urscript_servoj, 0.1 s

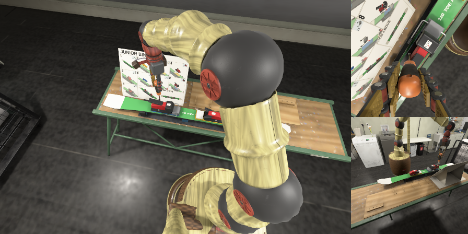R joints -36 14 23 82 1 60 94, 521 359 252, -1 1 -100, -85 -52 0, 31. Torso joints 254. Base. Camera 40 205 867, 46 6 -89, 14 -99 0
servoj([-0.6243, 0.2372, 0.4048, 1.4385, 0.0181, 1.0544, 1.6358])
rq_move(195)
set_torso([0.254])
set_base([0.000, 0.000, 0.0000])

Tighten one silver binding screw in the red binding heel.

servoj([-0.6252, 0.2475, 0.4014, 1.4265, 0.0163, 1.0685, 1.1230])
rq_move(213)
set_base([0.000, 0.000, 0.0001])
